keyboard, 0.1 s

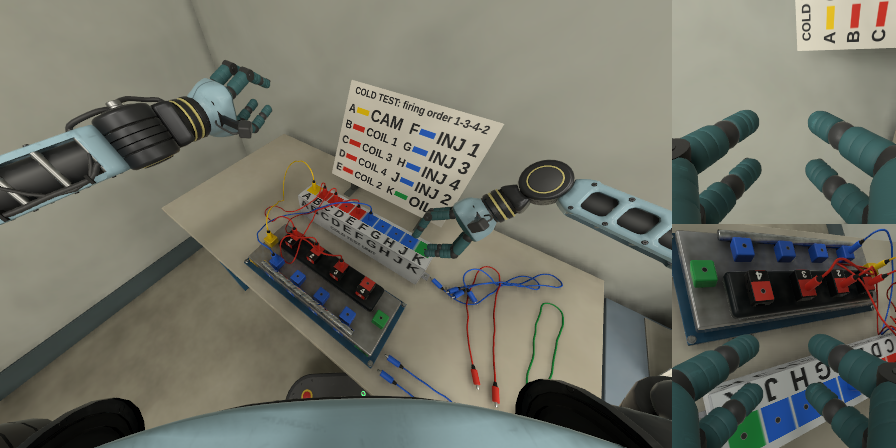R 201 419 279, -68 73 -3, -53 -47 71, 30, tips 19 -23 131, 19 23 131, -19 23 131, -19 -23 131. L -152 190 464, 49 11 86, -14 99 -5, 30, tips 19 23 131, 19 -24 131, -19 -24 131, -19 23 131. Base. Head -2 52. Camera 1459, 0 79 61, 100 0 0

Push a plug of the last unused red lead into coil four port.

R> d9 f16 s15 k2 q3
